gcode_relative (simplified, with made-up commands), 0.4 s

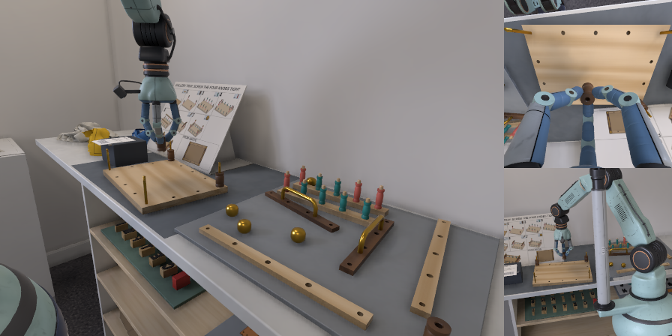R 393 316 134, 1 0 -100, 58 81 0, 16, tips 0 -17 146, 14 8 146, -13 8 146. Base. Camera 33 -362 284, 69 66 -30, 70 -71 3

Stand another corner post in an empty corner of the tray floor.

G91 G1 X-38.3 Y85.2 Z2.7 A0.0 B0.0 C0.0 S1.3
